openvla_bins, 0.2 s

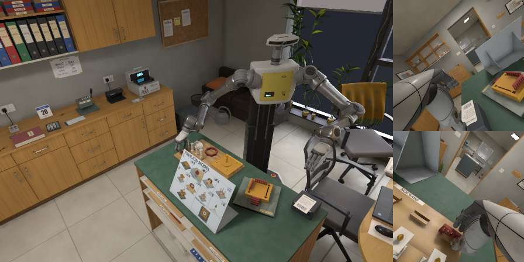R -107 142 1813, 4 83 56, -76 39 -52, 24, tips 15 31 134, 26 71 135, 7 70 135, -11 43 71. L 647 198 1354, -24 93 26, 64 -5 77, 104, tips 9 10 133, 25 -112 135, 6 -113 135, -11 -113 131. Base. Camera 1183, -5 -83 -56

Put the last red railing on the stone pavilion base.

128 131 130 128 128 128 58 128 128 128 128 128 128 128 128 128 128 128 128 128 128 128 128 128 128 255 128 128 128 128 128 128 128 128 128 128 128 128 128 128 128
